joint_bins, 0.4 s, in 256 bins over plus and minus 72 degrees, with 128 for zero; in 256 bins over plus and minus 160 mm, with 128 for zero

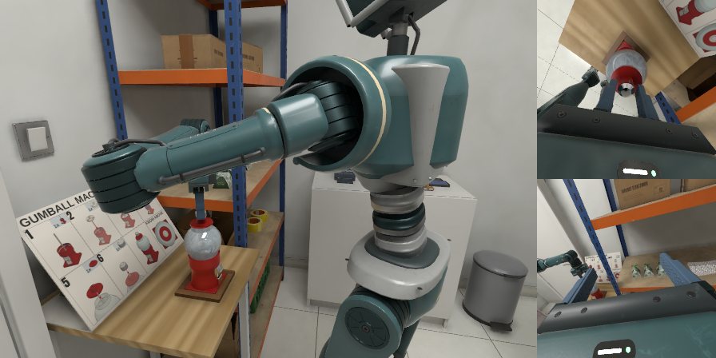R joints 15 34 53 135 -79 89 -10, 345 -318 524, 75 66 -7, 66 -75 -1, 110. L joints 63 56 -68 117 -104 95 114, 402 236 225, 1 0 -100, 84 -55 1, 34. Torso joints 491. Base. Camera -194 625 526, 64 -71 -30, -74 -67 0

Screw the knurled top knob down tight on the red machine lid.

128 128 128 128 128 128 128 255 126 128 131 128 128 129 151 4 128 128 128 128
